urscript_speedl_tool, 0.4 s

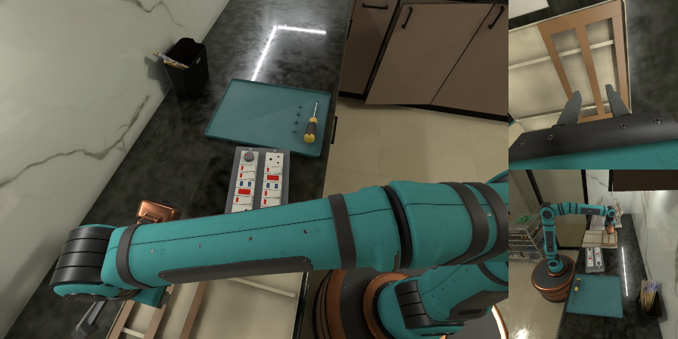R -219 592 110, 1 100 1, -97 1 26, 45. Base. Camera 692, -2 82 57, 100 3 0

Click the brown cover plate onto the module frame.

speedl(in_tool([-0.001, 0.001, 0.109, -0.02, 0.02, 0.02]), a=5)
rq_move(151)
set_base([0.000, 0.000, 0.000])
